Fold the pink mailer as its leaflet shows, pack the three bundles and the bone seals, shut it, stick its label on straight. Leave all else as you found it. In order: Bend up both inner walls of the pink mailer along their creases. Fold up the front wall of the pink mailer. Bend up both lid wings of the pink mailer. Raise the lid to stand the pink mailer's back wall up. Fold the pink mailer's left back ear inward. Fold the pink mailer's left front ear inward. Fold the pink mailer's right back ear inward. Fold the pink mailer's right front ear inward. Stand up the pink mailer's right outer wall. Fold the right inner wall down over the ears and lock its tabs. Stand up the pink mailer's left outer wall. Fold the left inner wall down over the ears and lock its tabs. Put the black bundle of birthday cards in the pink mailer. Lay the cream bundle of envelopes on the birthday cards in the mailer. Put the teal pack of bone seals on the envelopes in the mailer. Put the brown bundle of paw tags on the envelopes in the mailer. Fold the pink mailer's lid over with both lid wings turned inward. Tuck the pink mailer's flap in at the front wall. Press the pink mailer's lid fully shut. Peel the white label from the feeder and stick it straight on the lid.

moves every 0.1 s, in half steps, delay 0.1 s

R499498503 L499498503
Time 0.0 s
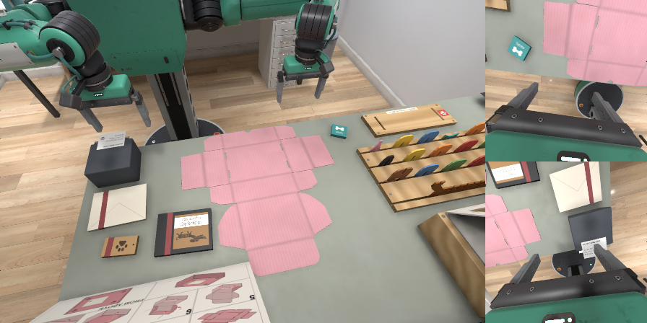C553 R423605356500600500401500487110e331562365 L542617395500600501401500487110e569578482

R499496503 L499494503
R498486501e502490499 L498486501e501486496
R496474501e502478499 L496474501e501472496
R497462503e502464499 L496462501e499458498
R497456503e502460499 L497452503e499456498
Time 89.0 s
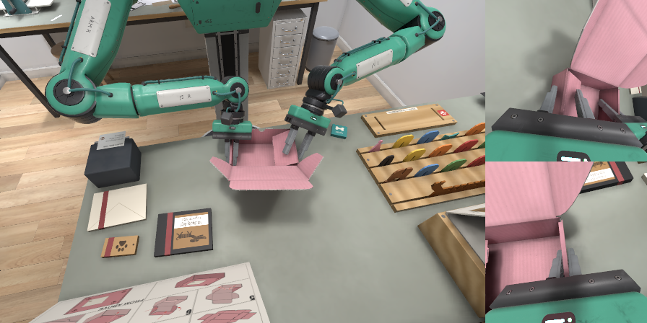C553 R489643354494583445400493500010e404586360 L534633352464574443410457501036e631585429

L502506499
L498502501
hold
hold
hold
L503504501501500496493
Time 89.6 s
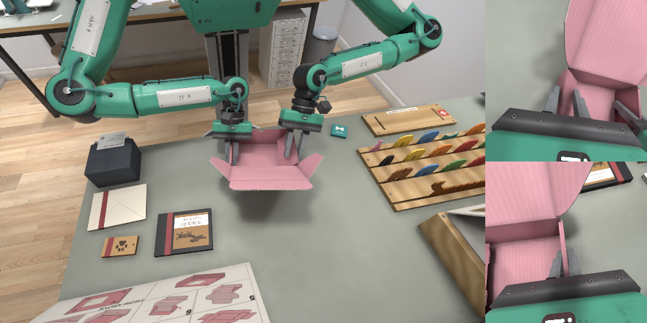C553 R489643354494583445400493500010e404585360 L534635352483580443402481501027e627586423

L504508501502500493500
L503512501500500494500
L506514500499500492494
L511518501500500475500
L508520499501500458494
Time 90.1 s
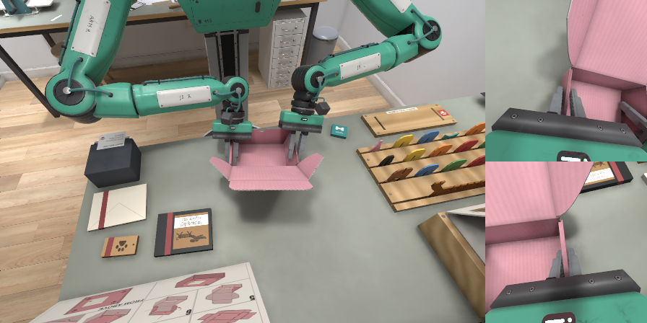C553 R489643354494583445400493500010e404585360 L536637352488581442401486501015e626587422

L508516497499500466500
L508512499
L507516502
L509522501501498497500
L508528499e497504499
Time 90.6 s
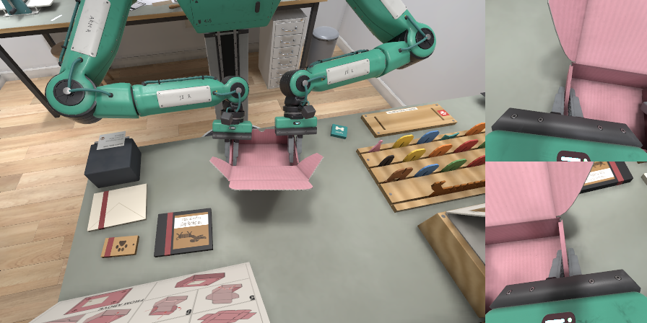C553 R489643354494583445400493500010e404586360 L537641352503582442400506502008e621589417

L506530500
L506528500
L506532500499500498505
hold
L506526498497500499500
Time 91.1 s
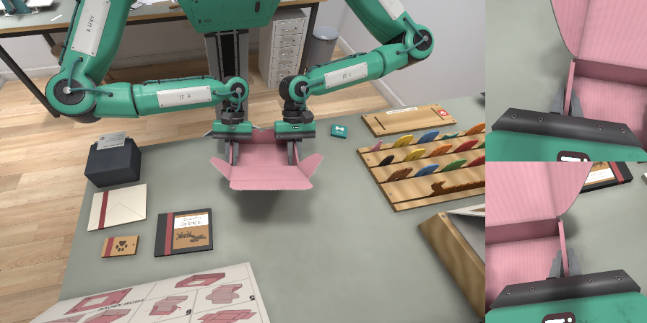C553 R489643354494583445400493500010e404586360 L537644352504582443400506501015e620590417

hold
hold
L507524496
L511522496
hold
hold
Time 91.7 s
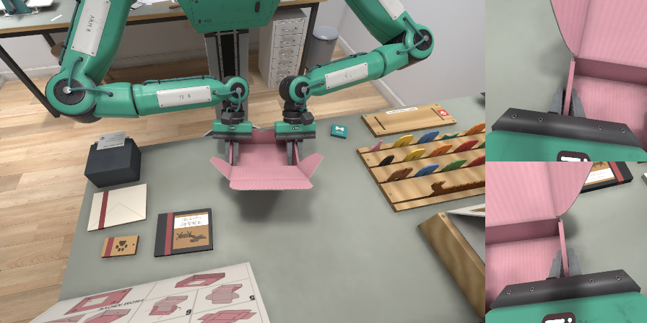C553 R489643354494583445400493500010e404586360 L537645352505584445400507502014e620590416

hold
R496512499 L504512499492500501495
R494506502 L500504500
R495502504 L501500502
R496500501 L502498499492500501497
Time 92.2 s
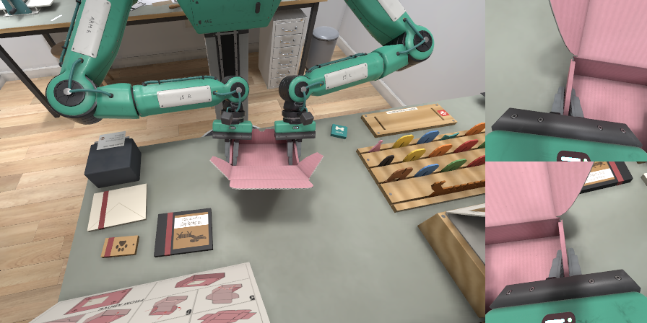C553 R489643354494583444400493500010e404586360 L537645352505584445400507502010e620590416

R498498488492498503500 L504496492494498500500
R503496470494496502500 L508494479496492499500
R508496436497488503500e497468484 L515494457497486497500
R514496409499484503500e495458478 L520496439497482497500e480496471
R516498396499482503500e496458480 L522498432499478496500e474496464
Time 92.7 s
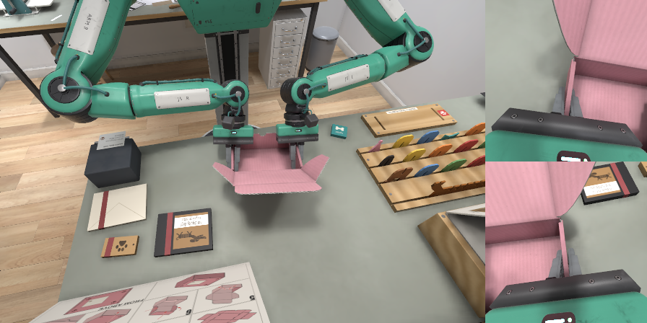C553 R491642345498581442400493494010e403583358 L539644346506582443400505496007e620590416

R514498413499484503500e498470486 L517498444501480496504
R505498456
L503498495499496496497
R496500501 L501498504
L503498503499500498500
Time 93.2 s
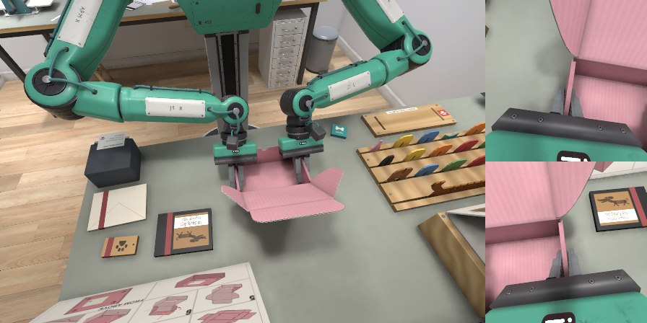C553 R493642331503581442401493485010e402577356 L541643337513582444401506485009e616590411

hold
hold
R499498503500500500500 L499498503500500500500
R499498503
hold
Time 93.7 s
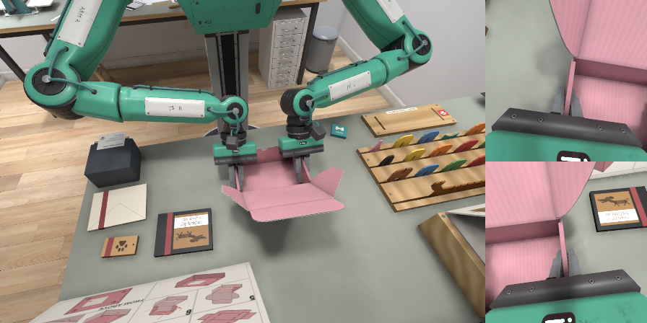C553 R494642331504581442401494485009e402577356 L541643337512582444401505486008e616590411

hold
hold
R503504482499498503500 L505504490501494496500
R505508469501496504500 L509508482500492494500
R504506473 L508508485501494496500
R498504488499500504516 L504506494499496498517
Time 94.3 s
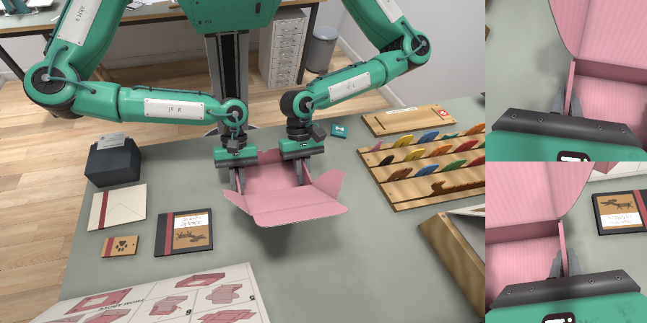C553 R494642328505582443402494482010e402576355 L542644335515582444402507484009e615590410

R497500497 L503502501
R497492503499502503500 L501494504502498499500
R499468515520502498500 L499468515518500509500
R497438524540502495500e482460489 L495438523534500520500
R497416518549504496500e487440481 L494426521538500519500
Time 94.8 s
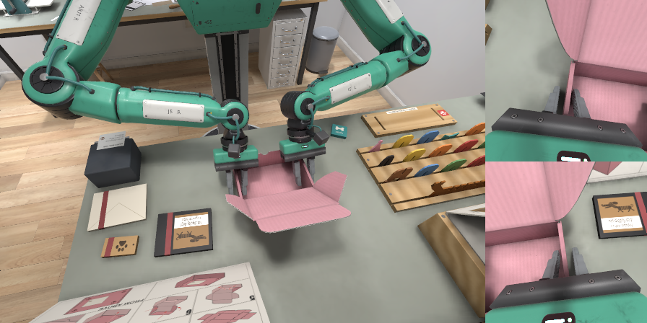C553 R494641328504585448402494482026e402575355 L542642335514585450402506482026e615589409

R495416510547502503540 L495434510535500511500
R480426502544500505540 L494440506534500506500
R454444500537502505540 L491444511534500506508
R421472497525504505540 L483456527529500505500e487478473
R401498493513504502533 L476472542522500503500e490488482
